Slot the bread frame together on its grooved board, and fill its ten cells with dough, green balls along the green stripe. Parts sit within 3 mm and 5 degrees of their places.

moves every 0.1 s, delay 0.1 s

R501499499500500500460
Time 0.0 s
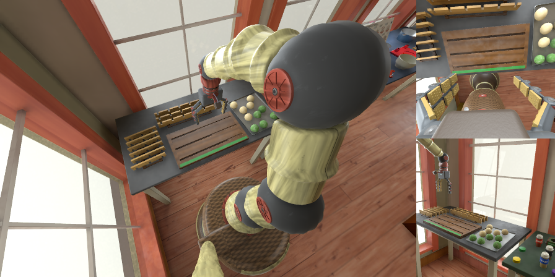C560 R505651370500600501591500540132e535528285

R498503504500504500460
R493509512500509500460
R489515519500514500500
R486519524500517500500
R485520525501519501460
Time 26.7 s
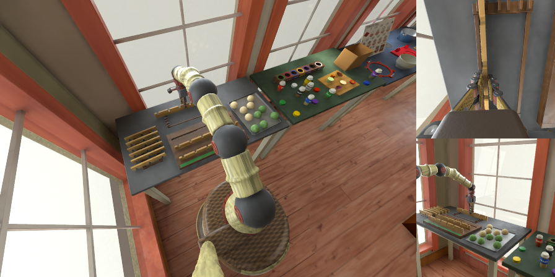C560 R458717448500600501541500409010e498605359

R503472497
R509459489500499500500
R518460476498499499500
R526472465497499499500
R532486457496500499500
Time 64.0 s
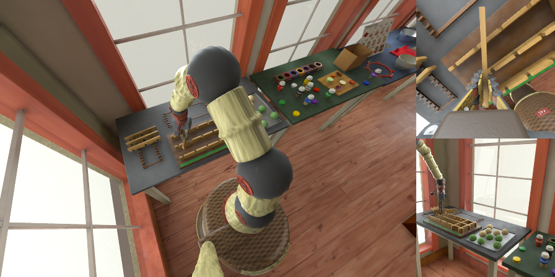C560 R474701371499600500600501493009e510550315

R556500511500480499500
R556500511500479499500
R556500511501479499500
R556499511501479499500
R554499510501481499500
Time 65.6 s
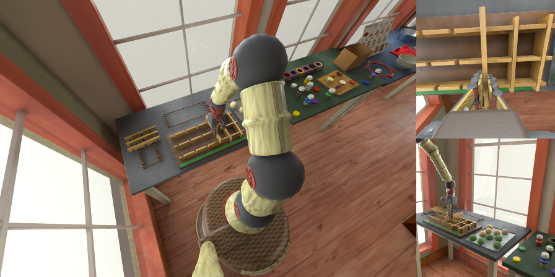C560 R515702380500600500590500544009e529548320

R502516501
R501517500
R500514499
R500513499
R501512499
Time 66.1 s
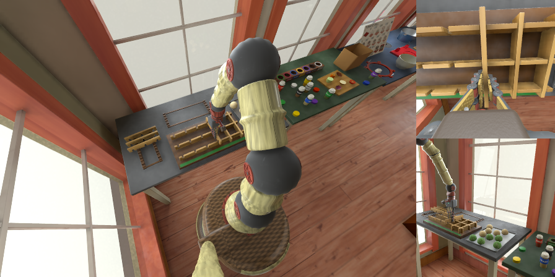C560 R515710381500600500590500545009e527553326

R501512499
R501510499
R501508499
hold
hold
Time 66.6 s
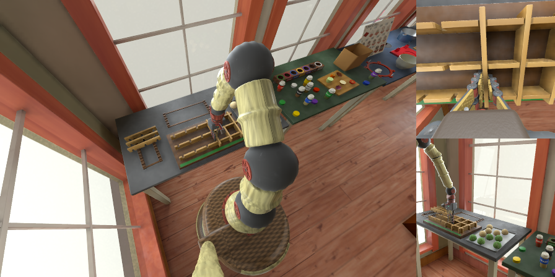C560 R515716381500600501590500545009e527556329

R500500499500500500500
hold
hold
R501499499500500500513
hold
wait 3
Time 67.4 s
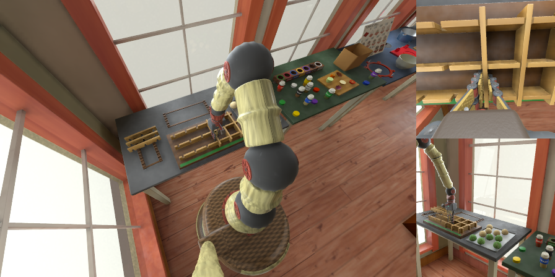C560 R515716381500600501590500545012e527556329

R500498500
hold
hold
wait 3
R501484499
R499470499500501500500
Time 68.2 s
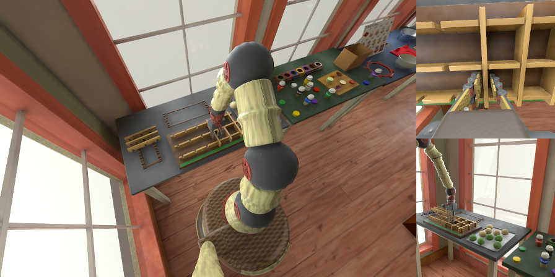C560 R515716381500600501590499545022e527555328

R489460499500504500500
R476464495500508500500
R460476495500514500500
R450490493499518500500
R444499493499520500500
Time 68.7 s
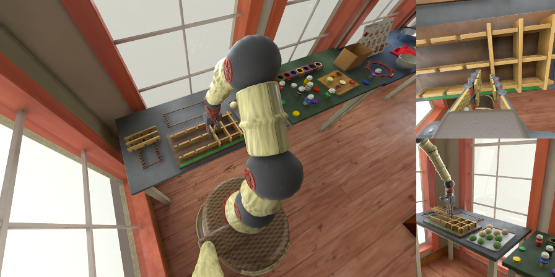C560 R504701380500600501595499532022e522548320

R443500493500520501500
R444500492500520501500
R445499492500520501500
R444500492500520501500
R444500493500521501500
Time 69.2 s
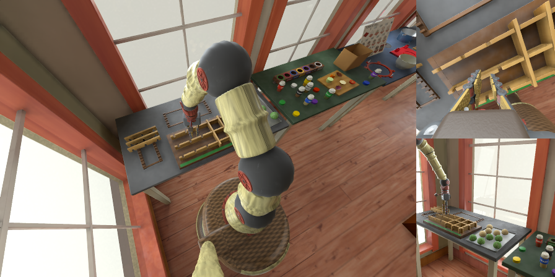C560 R476701376501600501600499498022e508551318

R444500492500521501500
R444500493500520501500
R444500493500520502500
R445500493500520502500
R445499493501520501500
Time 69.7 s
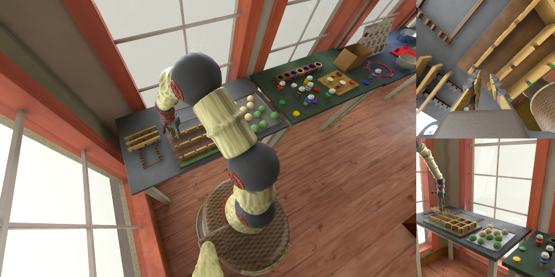C560 R448702372501600500593499463022e494557317

R444499492500520501500
R444500492500520501500
R444499493500520501500
R445499493501520501500
R445499493501520501500
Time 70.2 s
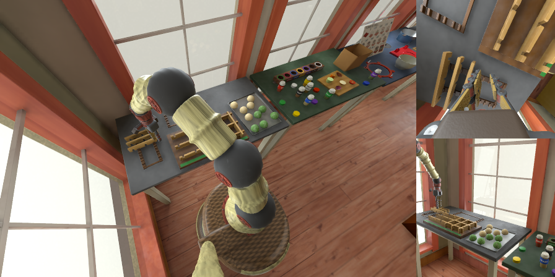C560 R420702368501600500575499434022e479566316

R446500493500520501500
R448499493500519501500
R458499494500516502500
R470498496501511502500
R486498498500506501500
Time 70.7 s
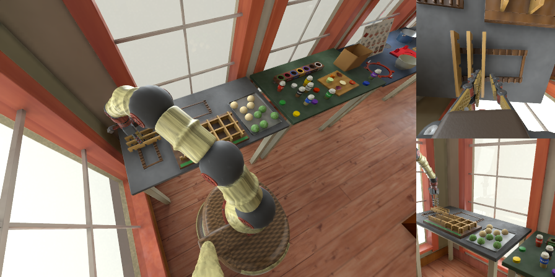C560 R395702365501600500550500414022e468576314

R496497499
hold
hold
hold
R501510499
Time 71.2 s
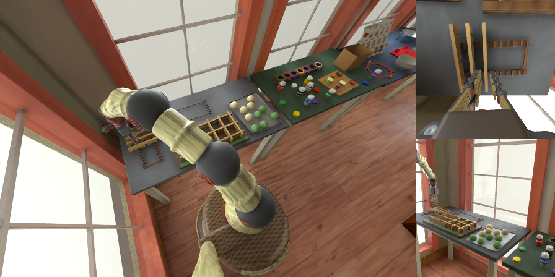C560 R392702364500600500548500412022e467577314

R501522498
R501532498
R500529500501500501500
R501526499
R502520499
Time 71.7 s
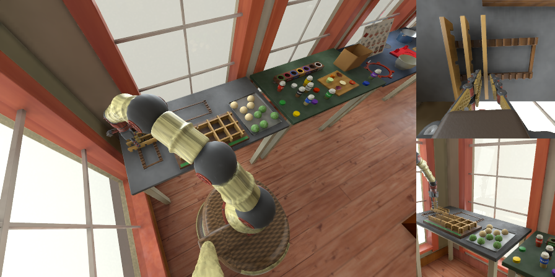C560 R392715364500600501548500412022e464584316

R502511499
hold
R501498500
R502499499500500500478
hold
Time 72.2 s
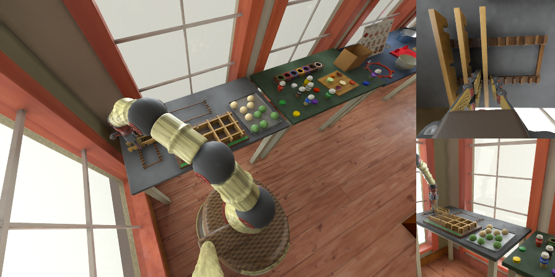C560 R392719364500600501548501412022e463586317

hold
hold
hold
hold
hold
hold
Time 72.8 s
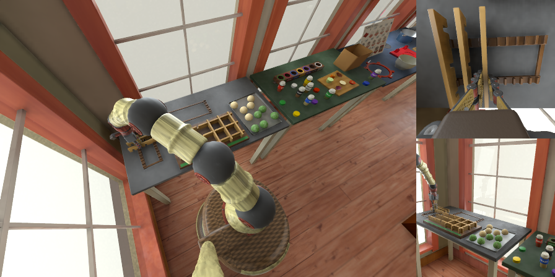C560 R392719364500600501548501412010e463586317

hold
hold
hold
hold
hold
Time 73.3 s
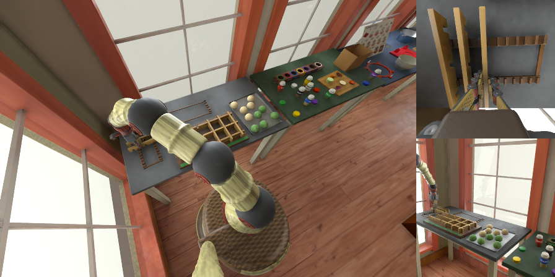C560 R392719364500600501548501412009e463586317

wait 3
R501497499
hold
hold
R502497500
hold
hold
R501484499
R502469499
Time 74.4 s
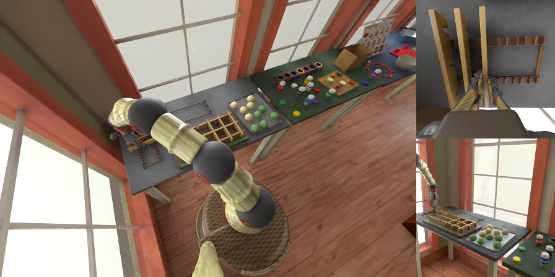C560 R392719364500600501548501412009e463585317

R507452500500497500500
R517450500500494500500
R530460501500488500500
R542477502499483499500
R550493502499480499500
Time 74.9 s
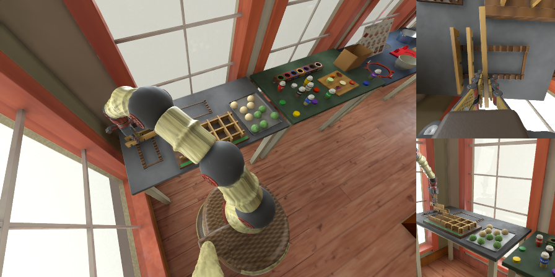C560 R400700365499600501557502418009e473569314

R550497503500480499500
R550499502500480499500
R549499502500480499500
R550499502500480499500
R550499502500480500500
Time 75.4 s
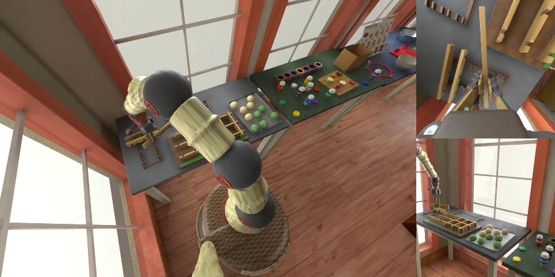C560 R424700366499600501582501443009e486560314

R550499502500480500500
R550499502500480499500
R549499502500479499500
R549499502500479499500
R550500502500480499500
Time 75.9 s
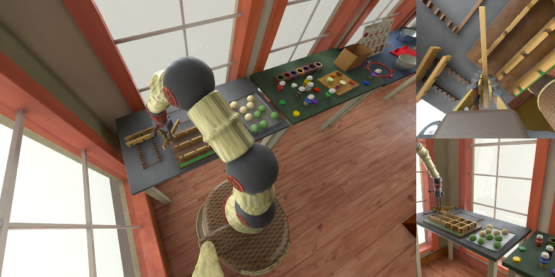C560 R448700368499600501597501475009e498554314

R550499502500480499500
R549499502500480499500
R550499502500480499500
R550499502500480500500
R549499503501480500500
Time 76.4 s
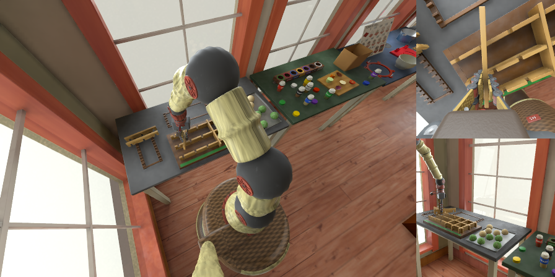C560 R472701370499600500600501510009e510549314

R549500502501480499500
R548500502500480499500
R540499502500483499500
R531499502500487499500
R517499500501493499500
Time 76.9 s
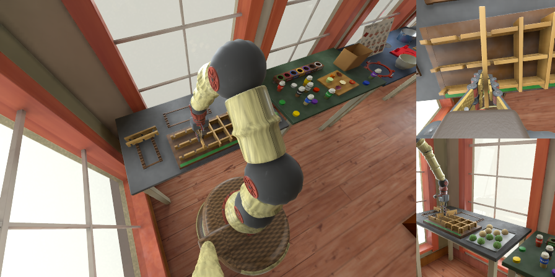C560 R494701371499600500591501541009e520547315

hold
hold
R500498499
hold
hold
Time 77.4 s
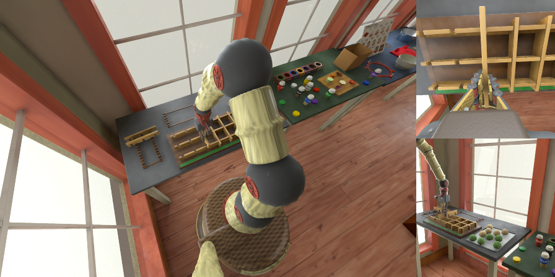C560 R497701371500600501590500544009e521547315

R502504501
R502510502
R501516501
R500516501
R501515499500499500500
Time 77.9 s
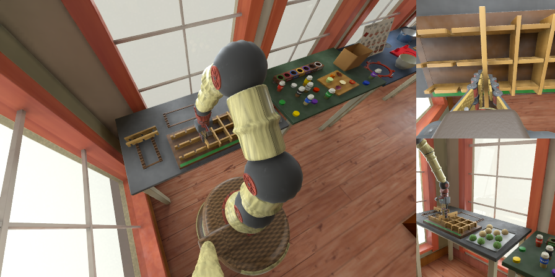C560 R497707372500600501590500544009e519550319

R501513499
R502512499
R501512499
R501510499
R501508500
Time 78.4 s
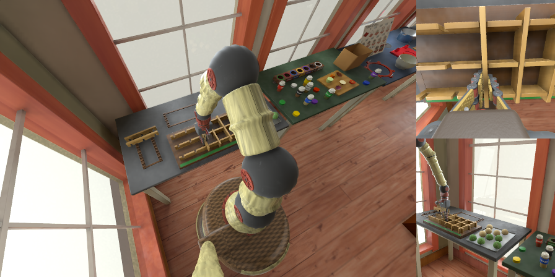C560 R497714372500600501589500545009e517555323

hold
hold
R501498499
hold
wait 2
R501498499500500500513
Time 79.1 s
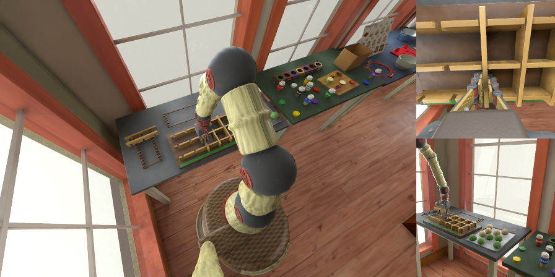C560 R497716372500600501589500545009e517555323

hold
hold
hold
hold
R501498500
hold
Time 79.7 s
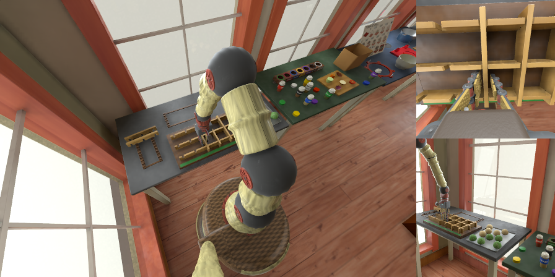C560 R497715372500600501589500545022e517555323

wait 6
R501499499
hold
hold
R501485499
R499471500500501501500
R490460501500505501500
R480463500500509500500
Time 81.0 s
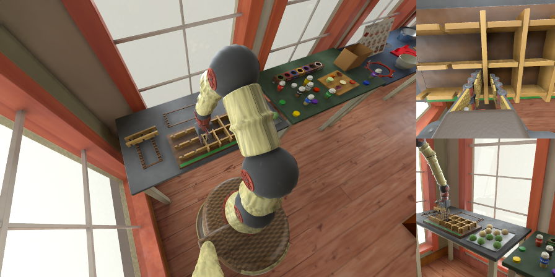C560 R496709372499600501590500544022e519550318

R465476501500514500500
R456491501499518500500
R451500501499520500500
R450500502500520500500
R451499501500520501500
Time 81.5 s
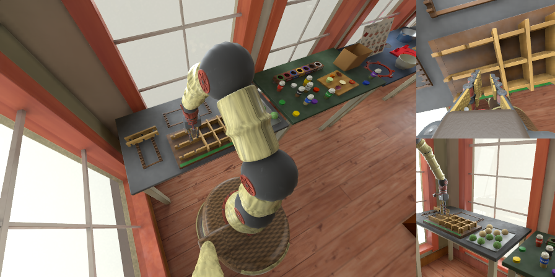C560 R477701372500600500598499518022e509550316

R452499500500520501500
R452499501500520501500
R451499501500520501500
R451499501500520501500
R451499501501520501500
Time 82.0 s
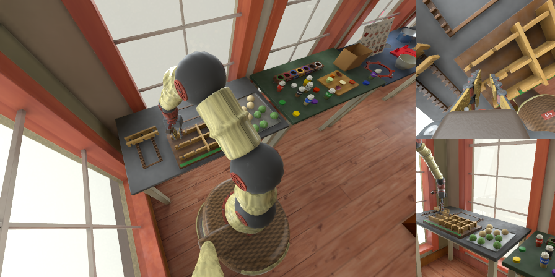C560 R452701373501600500599499483022e496556317

R452499501501520501500
R452499501500520501500
R451499501500520501500
R451500501500520501500
R451499501501520501500
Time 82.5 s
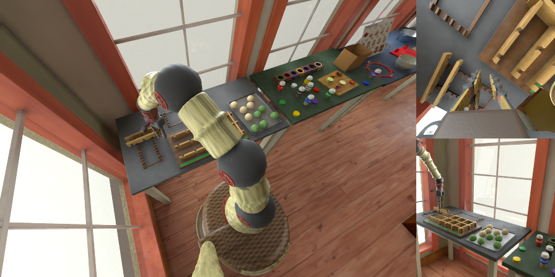C560 R427702373501600500587499451022e483565318

R452499501501520501500
R452499501500520501500
R452499501500520501500
R451499501500519501500
R453499501501519501500
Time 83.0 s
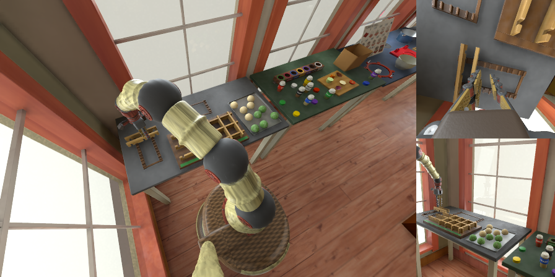C560 R402702374501600500565500424022e470577319

R462499500501516501500
R472498500501512502500
R486498500500506502500
hold
R502498500
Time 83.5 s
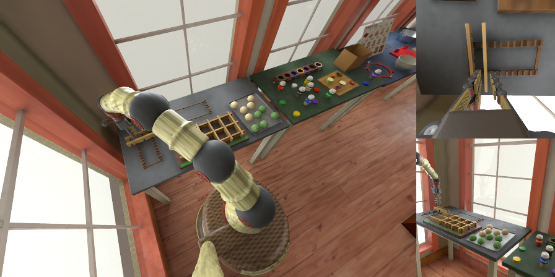C560 R387702374500600500548500412022e465584319

hold
hold
R501510499
R501522498
R501531498
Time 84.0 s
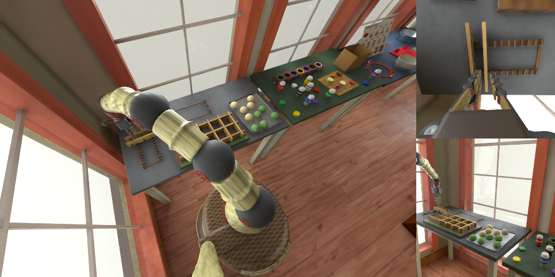C560 R387705374499600500548501412022e463587320

R500529499
R502526499
R503520499
R502510499
R501502500
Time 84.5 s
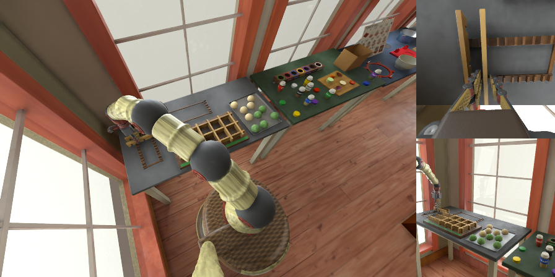C560 R387719373500600500548500412022e461594321

hold
R501498499500500500477
hold
hold
hold
